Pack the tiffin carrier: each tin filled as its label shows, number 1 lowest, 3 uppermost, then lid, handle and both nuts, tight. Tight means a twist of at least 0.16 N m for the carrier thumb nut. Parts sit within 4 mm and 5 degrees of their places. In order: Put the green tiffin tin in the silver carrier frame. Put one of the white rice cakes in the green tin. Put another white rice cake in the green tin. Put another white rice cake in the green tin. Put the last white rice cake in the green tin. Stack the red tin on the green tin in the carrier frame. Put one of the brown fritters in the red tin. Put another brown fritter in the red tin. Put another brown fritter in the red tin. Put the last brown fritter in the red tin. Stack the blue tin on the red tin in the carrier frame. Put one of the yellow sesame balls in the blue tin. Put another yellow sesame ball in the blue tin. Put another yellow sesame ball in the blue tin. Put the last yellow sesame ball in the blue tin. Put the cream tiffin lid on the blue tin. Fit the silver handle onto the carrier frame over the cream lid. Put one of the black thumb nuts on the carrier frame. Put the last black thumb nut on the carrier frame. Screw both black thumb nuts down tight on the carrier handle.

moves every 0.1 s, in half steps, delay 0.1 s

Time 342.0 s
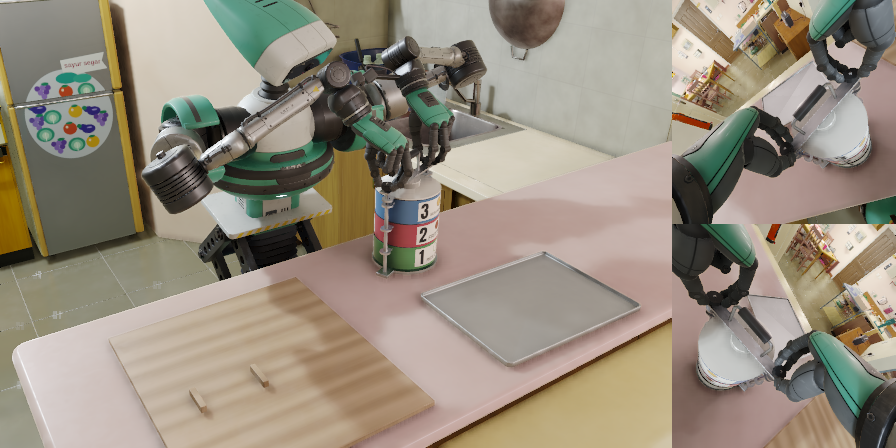C527 R527626540500600500595500469015t513532624i525561625m506563625r490543556l478542551e434614514 L550628573500600500440500580016t517468624i524439625m506436625r490457556l478458551e583600662

hold
Rt513531486i495484493
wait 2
Rt507516495i498491497m500493497 Lt497496499i500502500m500504499
Rt499500500i501499500m500500501 Lt500501500i500501500m500501500
Rt500499500i501500500m500501500 Li500499500m500499500
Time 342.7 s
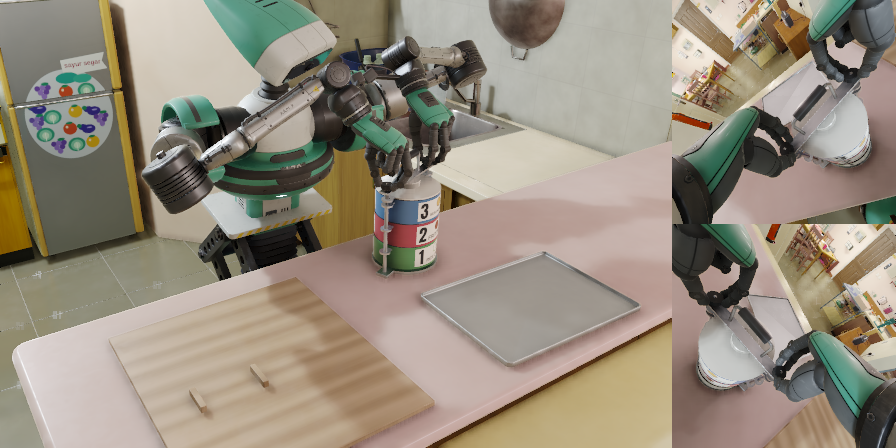C527 R527626540500600500595500469016t514532624i524562625m506563625r490543556l478542551e434614514 L550627573500600500440500580016t517468624i524439625m506436625r490457556l478458551e583600662

Rt500499500i501501500m500501500 Lt499502500i500498500m500498500
R500500500t501499500i500502500m500502499 Lt499502500i500498500m500498500
Rt501498500i500503500m500503500 Lt499503500i500497500m500497500
Rt502491500i500509500m500508500r500499502l501498502 Lt499508500i499490500m500492500r500502504l500502503
Ri499509500r500498506l500499502 Li499491500m501493500r500501504l500501503
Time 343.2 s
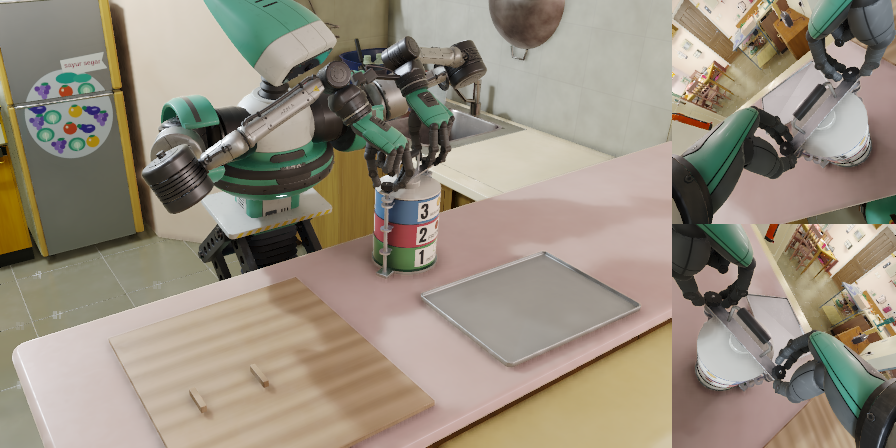C527 R527626540500600500595500468023t513528625i525565625m506566625r490543556l478542551e435614514 L550628573500600500441500580023t517472625i524436626m505432626r490457556l478458551e583600662

Rt501494500i499506500l500499504 Lm501497500r500502507l501502506
Rr500499503l500499503 Lt499502500l501501503
Rr500500502l501497504 Lr500500504
Rr500500502l501498503 Lr500500502l500500502
R498486501l501499503 L499486503r500500502
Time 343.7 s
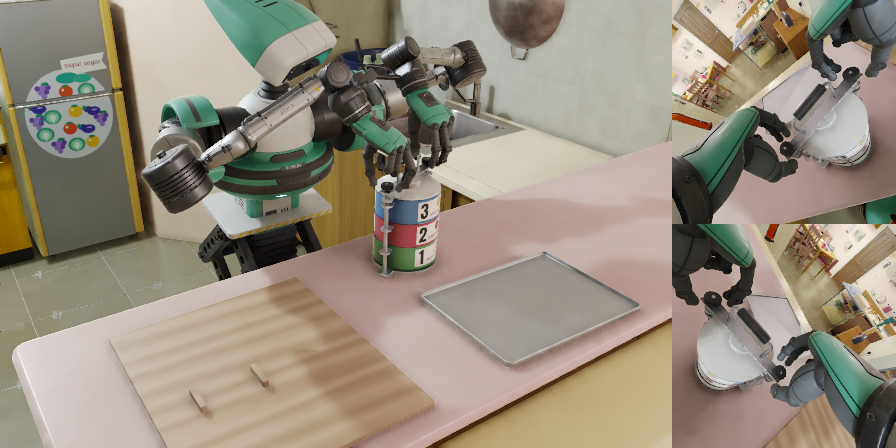C527 R527626540500600500595500468037t514521625i524573625m506573626r490540562l478539556e435614514 L550628573500600500441500580036t515479625i524427626m506428626r490459563l478460556e583600662

R497462499r500500502 L499464503r500500502
R481450490500508500500r500500502 L500452516500506500500r500500502l501500502
R453454475500518500500r500500502l500500501 L498456539500518500500
R431464464500526500500 L498466560500526500500r500501501
R418474458500530500500l500501501 L498478572501530502500l500501501
